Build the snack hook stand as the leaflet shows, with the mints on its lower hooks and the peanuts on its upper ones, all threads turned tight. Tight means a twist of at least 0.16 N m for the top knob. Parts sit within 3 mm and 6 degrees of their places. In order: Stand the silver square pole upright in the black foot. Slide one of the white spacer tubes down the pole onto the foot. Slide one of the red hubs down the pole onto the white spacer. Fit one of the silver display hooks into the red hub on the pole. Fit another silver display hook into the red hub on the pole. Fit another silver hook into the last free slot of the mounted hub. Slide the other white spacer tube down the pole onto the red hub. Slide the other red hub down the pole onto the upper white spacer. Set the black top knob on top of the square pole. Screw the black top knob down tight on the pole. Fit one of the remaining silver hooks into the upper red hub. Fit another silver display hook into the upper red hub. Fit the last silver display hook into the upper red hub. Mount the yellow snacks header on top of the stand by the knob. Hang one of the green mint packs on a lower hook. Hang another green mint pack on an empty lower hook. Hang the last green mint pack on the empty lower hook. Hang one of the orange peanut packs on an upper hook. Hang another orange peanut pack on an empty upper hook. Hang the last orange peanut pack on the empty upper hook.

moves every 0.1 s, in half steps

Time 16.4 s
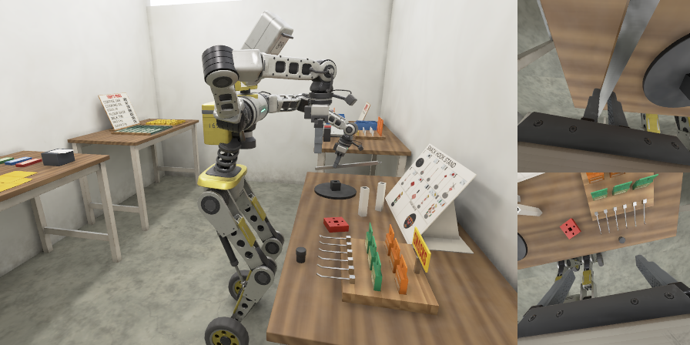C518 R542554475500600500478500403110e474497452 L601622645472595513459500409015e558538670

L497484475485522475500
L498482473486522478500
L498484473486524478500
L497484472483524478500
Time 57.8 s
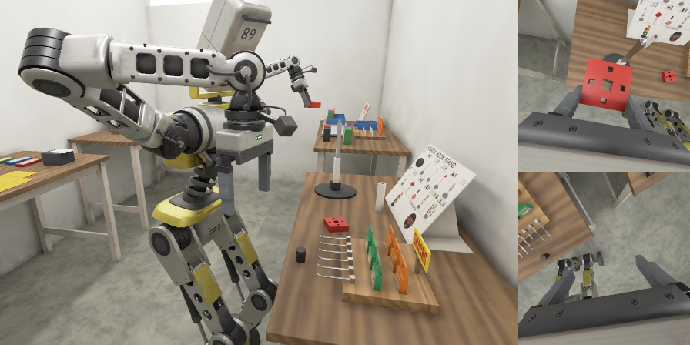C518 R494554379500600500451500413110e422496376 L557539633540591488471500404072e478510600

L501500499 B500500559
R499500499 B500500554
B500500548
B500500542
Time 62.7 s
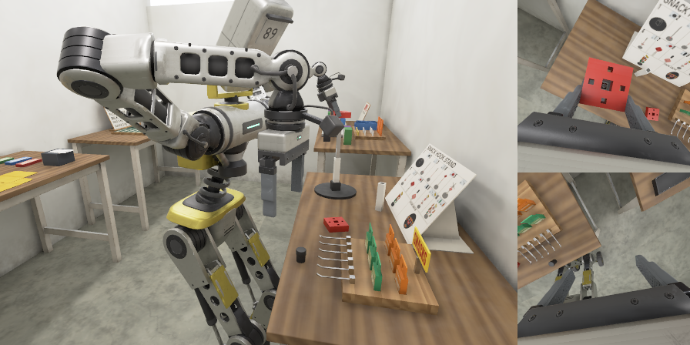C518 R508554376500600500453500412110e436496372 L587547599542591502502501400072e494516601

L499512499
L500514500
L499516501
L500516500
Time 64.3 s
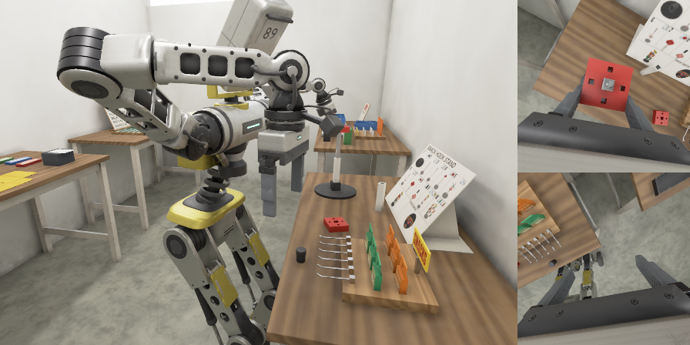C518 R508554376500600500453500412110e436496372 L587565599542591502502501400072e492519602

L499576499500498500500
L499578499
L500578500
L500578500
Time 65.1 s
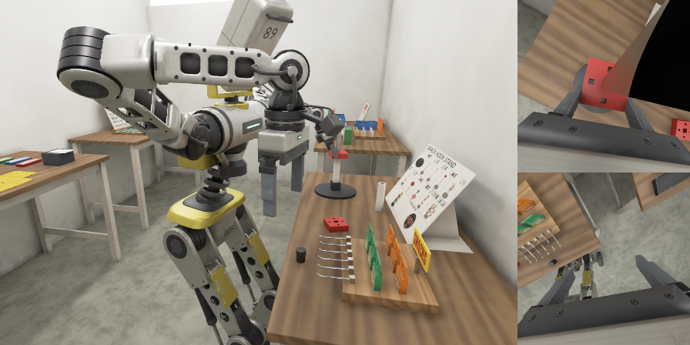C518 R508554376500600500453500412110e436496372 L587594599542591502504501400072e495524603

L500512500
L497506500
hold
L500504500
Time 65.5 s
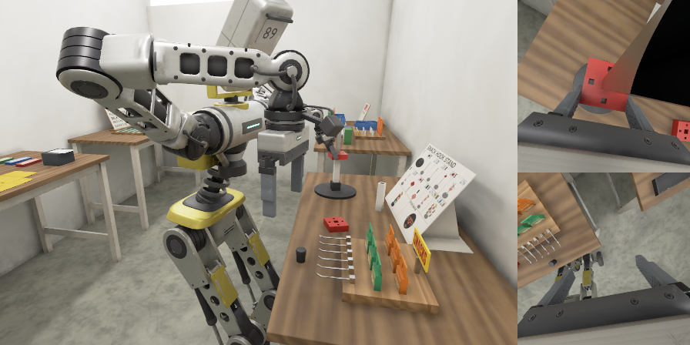C518 R508555376500600500453500412110e436496372 L587595599542591502504501400072e495524603

hold
hold
hold
L500504500499500501520
hold
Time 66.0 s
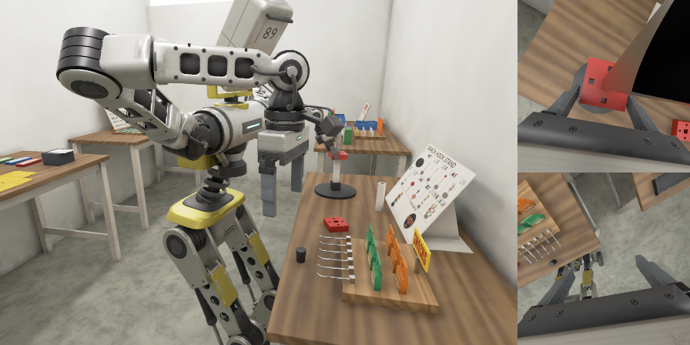C518 R508555376500600500453500412110e436496372 L587595599542591502504500400091e495524603

L500502500
hold
L496492499
L492480500
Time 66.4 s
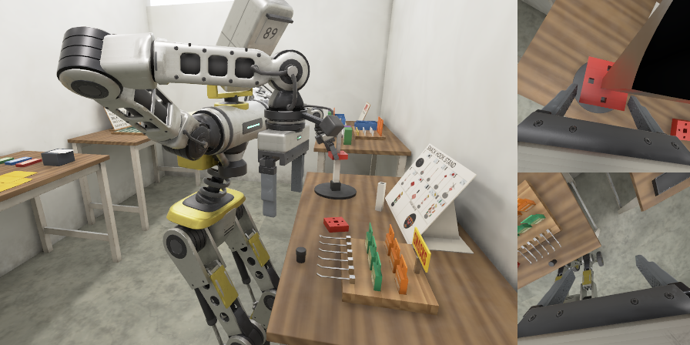C518 R508554376500600500453500412110e436496372 L586594598542591502504500400092e494524603

L483464500
L476450499
L476450482500500503500
L481464454500502506500
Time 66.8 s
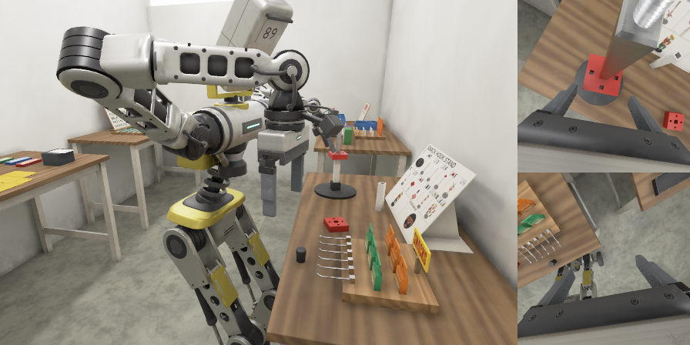C518 R508554376500600500453500412110e436496372 L582584596541591502504500400092e489521601

L489484425500502508500
L494500405500502511500e538488504
L498514395499504513500e555500509
L500524394499504513500e572504509
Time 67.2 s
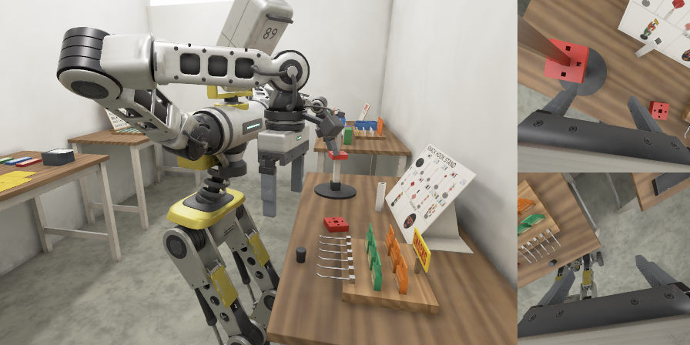C518 R508555376500600500453500412110e436496372 L580585575533594501502501400092e495519602

L501528395500504514500e586508509
L503530394500506514500e598518506
L501532395499506513485e606532497
L500532397497506514500
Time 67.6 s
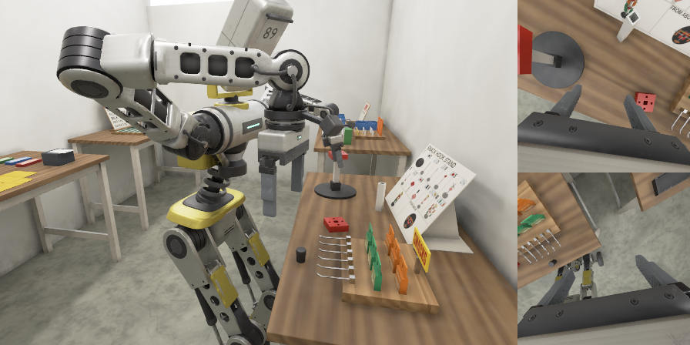C518 R508554376500600500453500412110e436496372 L581591555524597501498501400077e516523603

L500528394499506513485
L497528394502506513500
L496528395500508511485
L494526394499508510500
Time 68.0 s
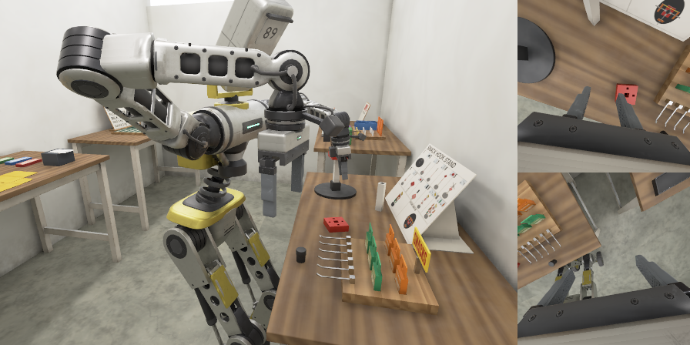C518 R508554376500600500453500412110e436496372 L580598529514599500492501400047e541534596

L491524394500506508489
L489524394500506506500
L486524394500506503500
L480524394500506500500
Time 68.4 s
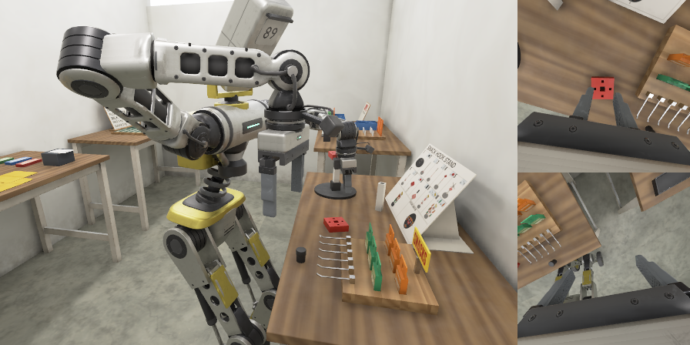C518 R508554376500600500453500412110e436496372 L577603506510599500488501401036e560548580

L479524396499506496500
L474526397496508493500e547542409
L472528400496508490500e538538403
L470530401497506486500e530542401
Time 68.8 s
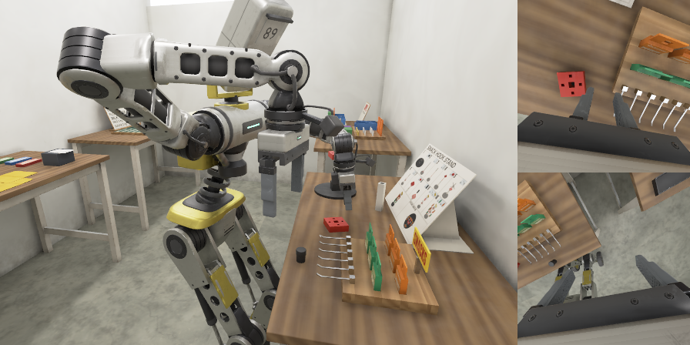C518 R508554376500600500453500412110e436496372 L572609484516599498483500401036e571558559

L466534403497506480500e520544396
L462536407494508475500
L463534420493508476500
L469528440494506480500
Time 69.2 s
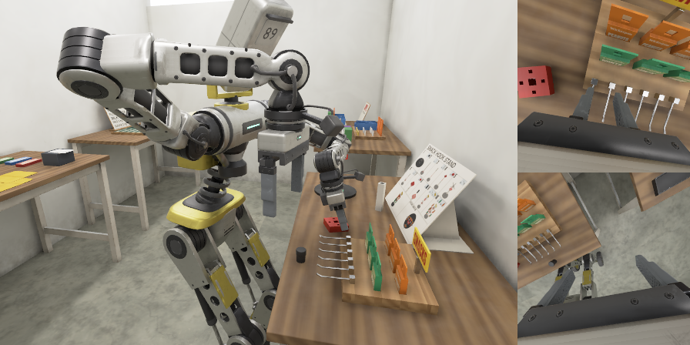C518 R508554376500600500453500412110e436496372 L564616465532594493478500402036e573568538

L483518463497504486500
L493508485
hold
hold
hold
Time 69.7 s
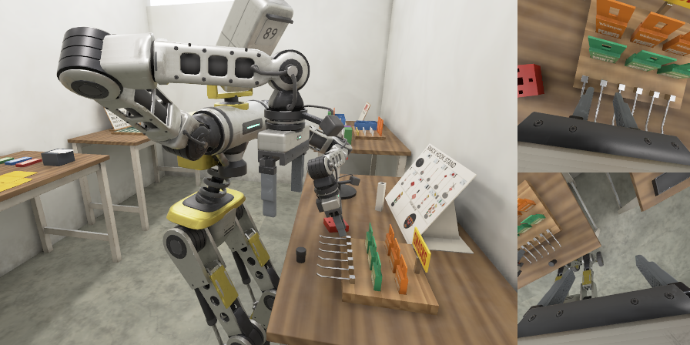C518 R508554376500600500453500412110e436496372 L562618462537593492477500403036e572570532

hold
L507520501
L514540500
L516544498
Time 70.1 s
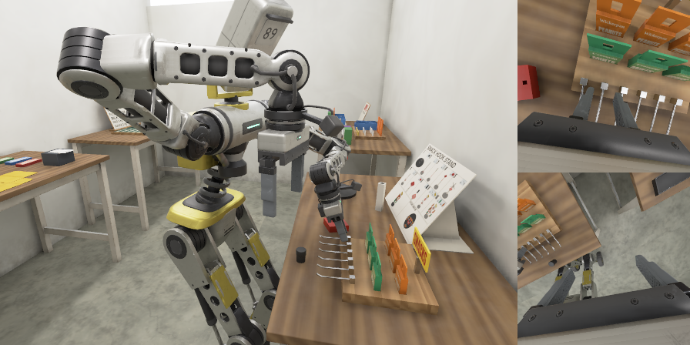C518 R508554376500600500453500412110e436496372 L564623462536593492477500403036e572572533

L514540497
L511532497
L510524498e500500503
L506516500
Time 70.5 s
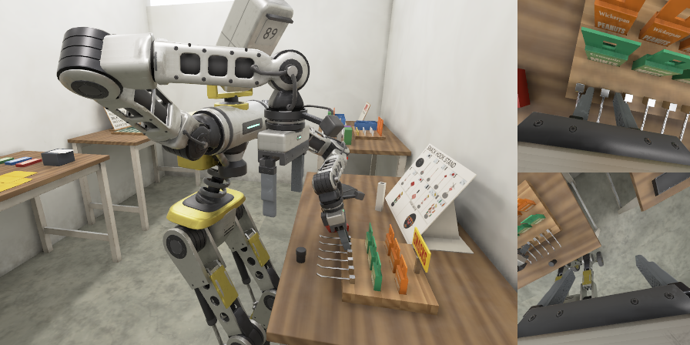C518 R508554376500600500453500412110e436496372 L567630461536593492477500403036e571573534

L504510499
L501504499
hold
L500500500500500500464
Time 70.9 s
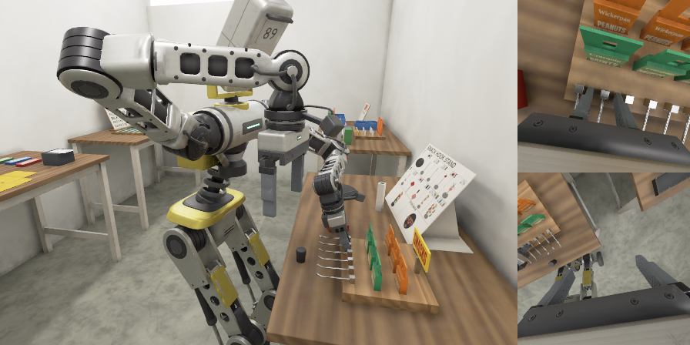C518 R508554376500600500453500412110e436496372 L567631461536593492477500403036e571573533

L500500500
hold
hold
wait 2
L500486500
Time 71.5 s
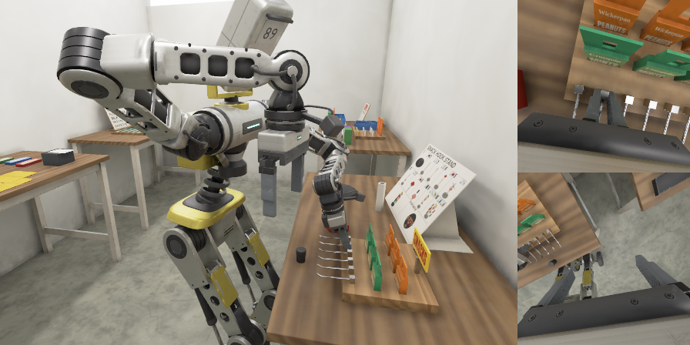C518 R508554376500600500453500412110e436496372 L567631461537593492477500403013e571574533

L500470500
L500452500
L502442507500498500500
L508440535500486500500
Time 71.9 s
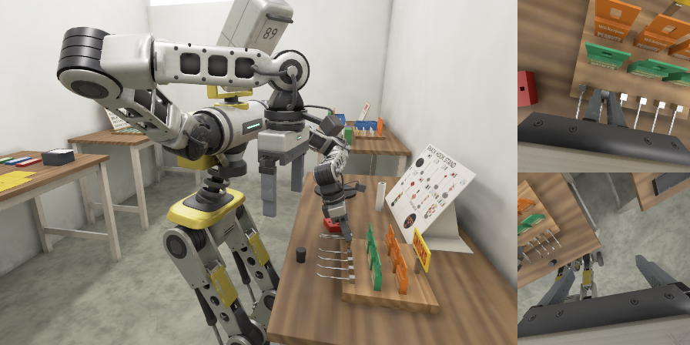C518 R508554376500600500453500412110e436496372 L567623461536593491477500403013e572570534

L514444566500474500500e509472548
L518448585501466501500e507470565
L518452590501464501500e500472569
L518456590500464500500e493472571
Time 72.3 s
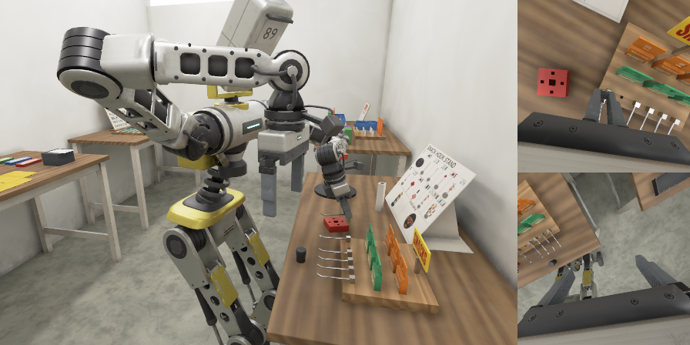C518 R508554376500600500453500412110e436496372 L570610478537593500500500400013e573564546

L518458590500464500500
L518460590501462501500
L518464590501462501500
L517466589501464501500
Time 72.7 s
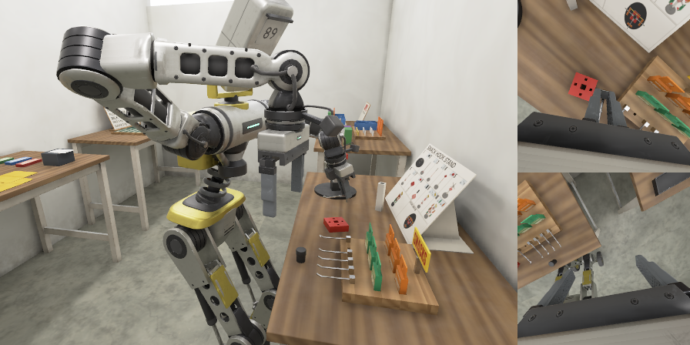C518 R508555376500600500453500412110e436496372 L574601498535593510528500404013e570558563

L517466589500464500500
L517468589500464500500
L515470590501464501500
L515470590501464501500
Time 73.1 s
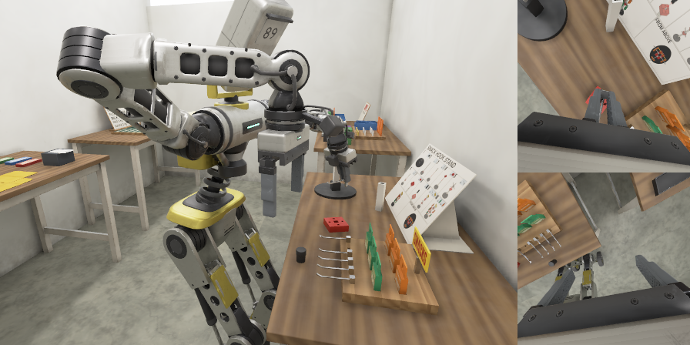C518 R508554376500600500453500412110e436496372 L578594518530593519552500415013e561549579

L517472589500464500500
L517474589500464500500
L517476589500464500500
L515478587500464500500
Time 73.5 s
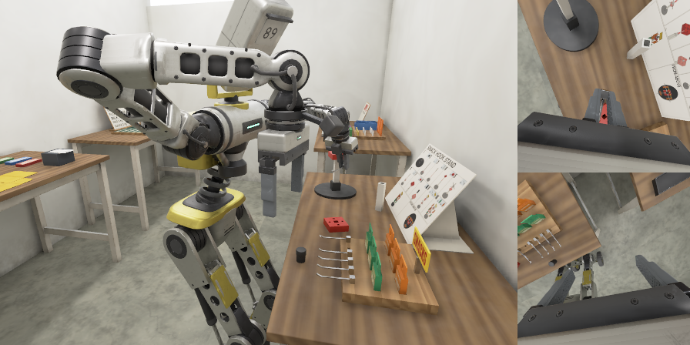C518 R508554376500600500453500412110e436496372 L582588537524594526574500432013e548538592

L515478587500464500500
L515480587500464500500e444470529
L515482587500464500500
L515484587500464500500
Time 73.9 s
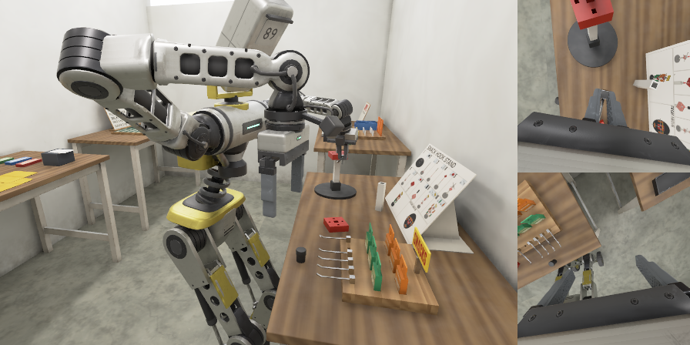C518 R508555376500600500453500412110e436496372 L584584554517594530588500452013e535531599

L515486587500464500500
L515490587500466500500
L515492587500466500500
L515494587500464500500
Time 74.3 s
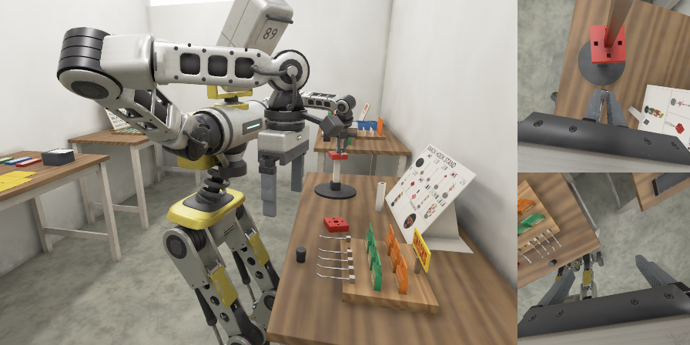C518 R508554376500600500453500412110e436496372 L588582573508594533597500477013e527526601

L514496583500464500500
L512498568500472500500
L509498548500480500500
L505500524
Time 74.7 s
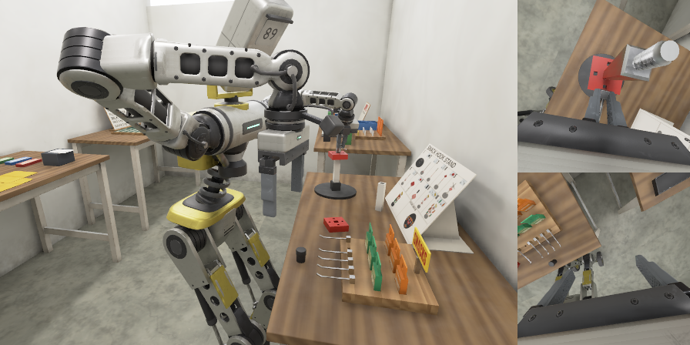C518 R508554376500600500453500412110e436496372 L591581591499594533600500502013e526525602

L502500507
L500500500503500500500
hold
L500500500500500500500
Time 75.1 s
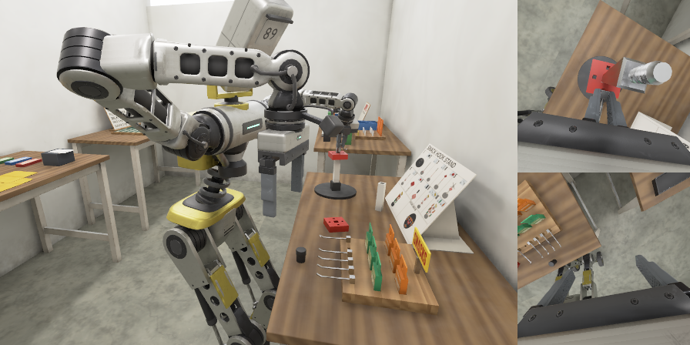C518 R508554376500600500453500412110e436496372 L591581592499594535600500503013e526525601

hold
hold
hold
L503502500
L503506500500498500500
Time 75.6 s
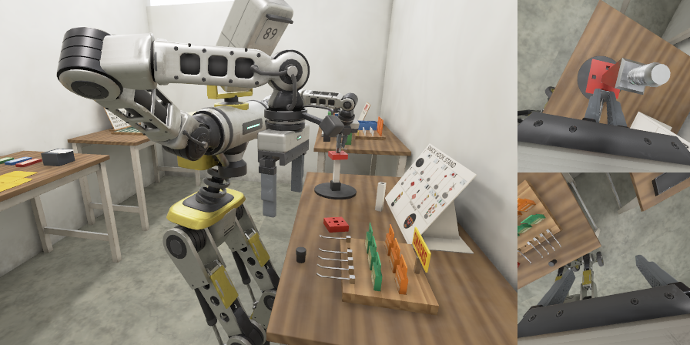C518 R508554376500600500453500412110e436496372 L591581592499594534600500503013e526525601

L501510501
L500510500
L500510500
L500510500
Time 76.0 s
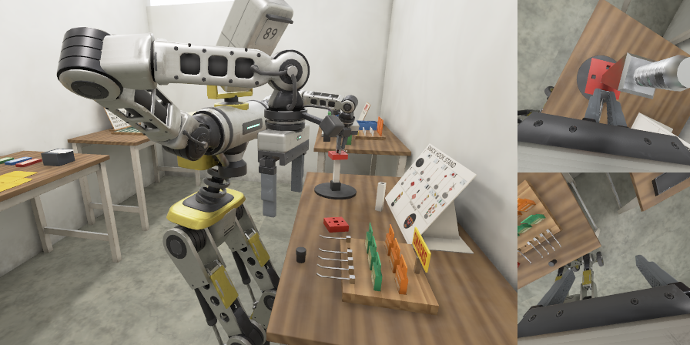C518 R508554376500600500453500412110e436496372 L591584592498594534600500504013e526525601

L500508500
L500506500
hold
hold
hold
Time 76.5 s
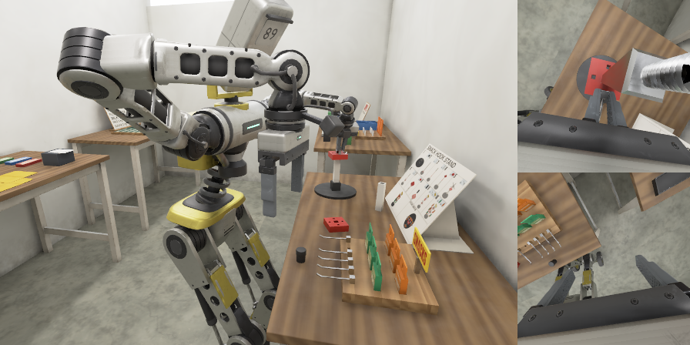C518 R508554376500600500453500412110e436496372 L591585592498594534600500504013e526525601

L500506500
L500512500
L500514500
L500514500
